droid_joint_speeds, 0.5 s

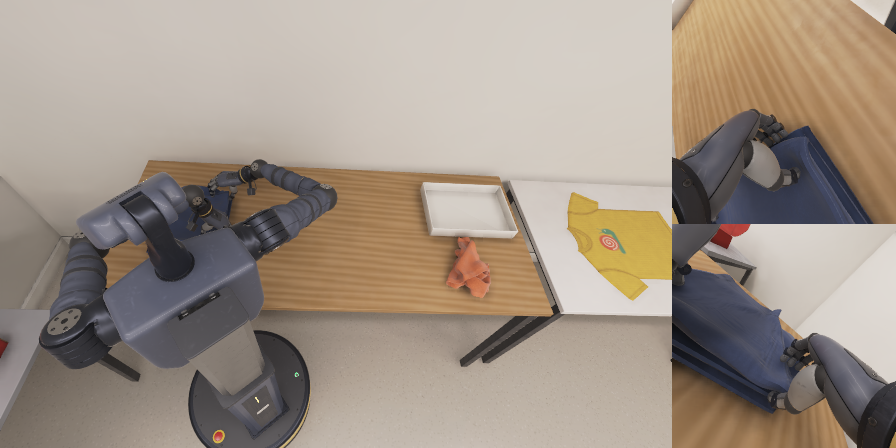R joints 30 61 -42 89 115 -40 -65, 553 -283 55, 23 29 -93, 53 76 37, 51, tips 15 14 124, 21 80 125, 4 80 125, -13 80 122, -28 82 109. L joints 73 -8 -93 79 82 -74 -39, 388 -164 55, 23 29 -93, 53 76 37, 52, tips 15 -14 124, 21 -81 125, 4 -80 125, -13 -80 122, -27 -82 109. Torso joints 696. Base. Camera -426 -2 1152, 43 -42 -80, -63 -78 7

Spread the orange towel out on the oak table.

[0.00, 0.00, 0.00, 0.00, 0.00, 0.00, 0.01, 0.48, 0.000, 0.000, 0.000, 0.000, 0.000, 0.000, 0.000, 0.000, 0.000, 0.000, 0.000, 0.000, 0.000, 0.000, 0.000, 0.00, 0.00, 0.00, 0.00, 0.00, 0.00, 0.01, 0.47, 0.000, 0.000, 0.000, 0.000, 0.000, 0.000, 0.000, 0.000, 0.000, 0.000, 0.000, 0.000, 0.000, 0.000, 0.000, 0.000, 0.000, 0.000, 0.000]
